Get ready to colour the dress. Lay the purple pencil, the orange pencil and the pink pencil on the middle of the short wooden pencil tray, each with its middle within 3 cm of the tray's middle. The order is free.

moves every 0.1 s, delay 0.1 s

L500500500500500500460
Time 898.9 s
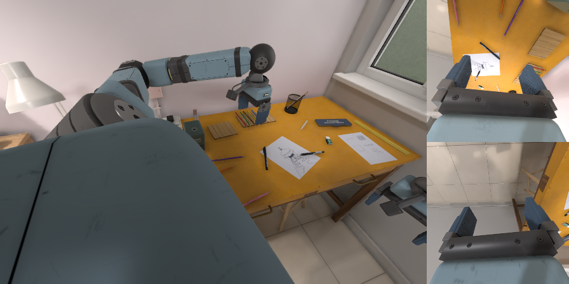C542 R612607298500600500456500590094e625556199 L533584379500600500456500590094e435555391

L499505501500501499460
L497513502501502498460
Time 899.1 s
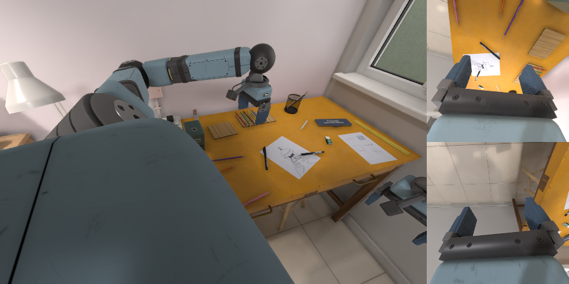C542 R612607298500600500456500590094e625556199 L533584379500600500456500590092e435555391

L495523503502503497460
L493532504502504495468
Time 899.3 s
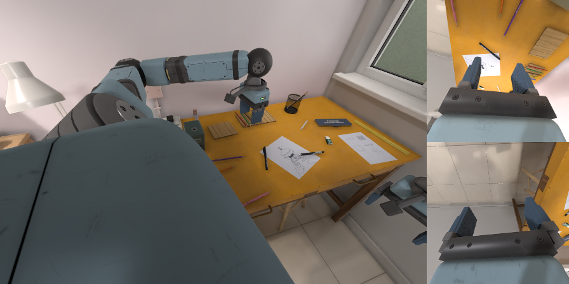C542 R611607298500600500456500590094e625556199 L532588379502600501458500591049e433554391

L492537505502505494500
L491539505502505494500
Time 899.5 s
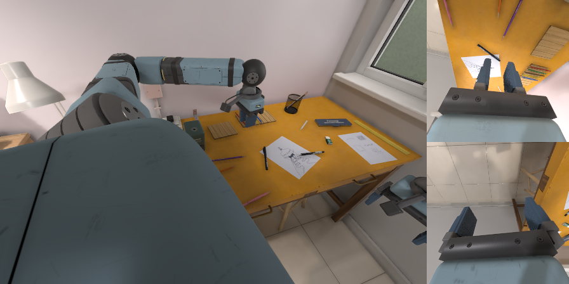C542 R611607298500600500456500590094e625556199 L531596380506600503461500592027e429550390

L491540505502505494500
L491540505502506494500
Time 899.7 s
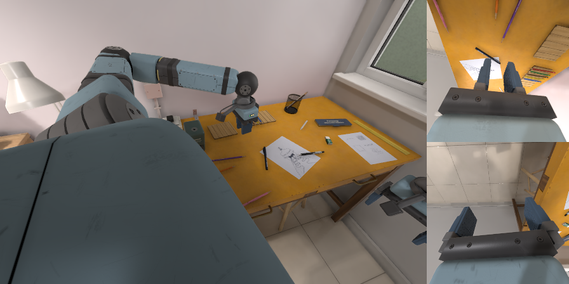C542 R612607298500600500456500590094e625556199 L529605382511599504465500594027e426545389

L491539505502506494500
L491539506502505494500
